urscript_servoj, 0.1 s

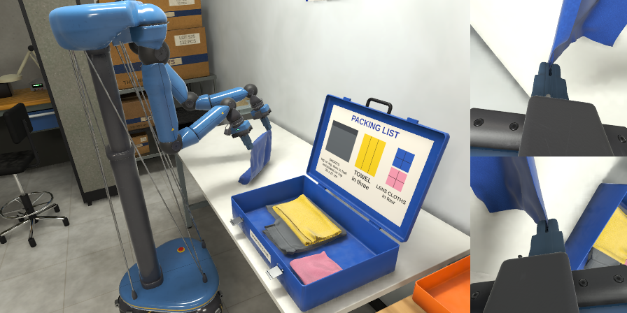R joints -17 -5 117 -17 -95 -32, 459 -167 217, 35 -20 -92, 64 -67 38, 2. L joints -18 27 75 5 -79 -118, 649 16 217, 34 -20 -92, -64 67 -38, 2. Torso joints 837. Base. Camera -82 -1482 850, 30 85 -43, 93 -36 -7
servoj([-0.2987, -0.0840, 2.0434, -0.2952, -1.6629, -0.5579]) # right
rq_move(251) # right
servoj([-0.3060, 0.4711, 1.3023, 0.0858, -1.3741, -2.0547]) # left
rq_move(250) # left
set_torso([0.837])
set_base([0.000, 0.000, 0.0000])

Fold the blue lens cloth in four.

servoj([-0.2676, -0.0790, 1.9937, -0.2838, -1.6167, -0.5749]) # right
rq_move(255) # right
servoj([-0.3181, 0.5036, 1.2066, 0.0820, -1.3109, -2.0499]) # left
rq_move(245) # left
set_base([0.000, 0.000, -0.0001])
